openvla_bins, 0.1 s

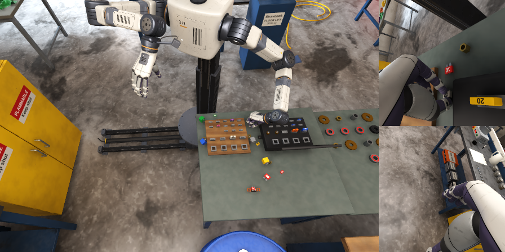R -154 -168 845, 4 50 86, -46 77 -43, 96, tips 15 -12 123, 21 106 124, 4 106 125, -13 107 122, -28 104 102. L 387 -6 1287, -23 62 75, 54 72 -44, 0, tips 14 -37 124, 16 -59 126, 6 -44 71, -10 -40 62, -22 -39 56. Base. Camera 2019, -4 -50 -86

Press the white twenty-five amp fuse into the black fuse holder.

128 128 128 128 128 128 255 128 128 128 128 128 128 128 128 128 128 128 128 128 128 128 128 128 128 128 128 128 0 128 128 128 128 128 128 128 128 128 128 128 127 128 128 128 128 128 128
